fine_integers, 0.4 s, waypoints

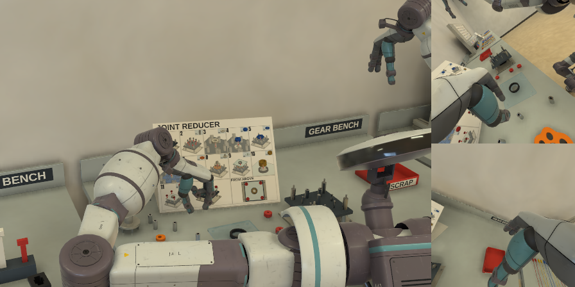R 719 -220 459, 0 0 -100, 100 0 0, 119, tips 21 -13 152, 30 130 154, 6 130 155. L 511 401 122, 2 -5 -100, -30 95 -5, 13, tips 21 -35 153, 23 -82 155, 8 -54 93. Base. Camera -960 575 959, 91 -14 -39, -14 -99 2
71864,-22029,45949,22184,22193,40,11900,2127,-1347,15194,2996,12956,15361,573,13021,15451,51121,40107,12224,-4768,30918,-824,1262,2121,-3492,15302,2331,-8188,15499,806,-5401,9267,0,0,0

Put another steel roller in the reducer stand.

71972,-22097,45884,22186,22191,24,11900,2126,-1344,15195,2996,12954,15362,572,13019,15452,50772,41422,7248,-5598,30819,-751,1309,2107,-3508,15301,2319,-8191,15500,797,-5410,9289,-5,20,-2
